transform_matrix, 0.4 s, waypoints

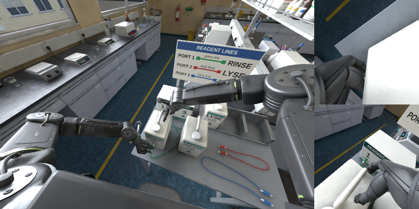R 485 42 182, -34 24 -91, 94 1 -34, 66, tips 13 0 104, 20 79 105, 5 79 105, -8 34 56, -18 33 50. L 331 88 52, -4 -93 -36, 20 -36 91, 8, tips 11 -29 104, 20 -50 106, 4 -50 106, -9 -37 47, -18 -35 42. Base. Camera 130 17 687, 65 13 -75, 20 -98 0
right matrix: 0.072 0.939 -0.335 0.485 0.970 0.012 0.242 0.042 0.232 -0.343 -0.910 0.182; gripper: 0.066; thumb: 0.013 0.000 0.104; index: 0.020 0.079 0.105; middle: 0.005 0.079 0.105; ring: -0.008 0.034 0.056; little: -0.018 0.033 0.050
left matrix: 0.979 0.200 -0.037 0.331 0.039 -0.362 -0.932 0.088 -0.200 0.911 -0.362 0.052; gripper: 0.008; thumb: 0.011 -0.029 0.104; index: 0.020 -0.050 0.106; middle: 0.004 -0.050 0.106; ring: -0.009 -0.037 0.047; little: -0.018 -0.035 0.042
base: 0.000 0.000 0.000

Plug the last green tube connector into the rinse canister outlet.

right matrix: 0.071 0.939 -0.336 0.486 0.970 0.013 0.242 0.042 0.232 -0.343 -0.910 0.183; gripper: 0.065; thumb: 0.013 0.000 0.105; index: 0.020 0.077 0.105; middle: 0.005 0.078 0.105
left matrix: 0.979 0.198 -0.036 0.350 0.039 -0.361 -0.932 0.083 -0.198 0.911 -0.361 0.056; gripper: 0.000; thumb: 0.017 -0.062 0.086; index: 0.016 -0.031 0.098; middle: 0.004 -0.032 0.095; ring: -0.009 -0.036 0.047; little: -0.018 -0.035 0.043
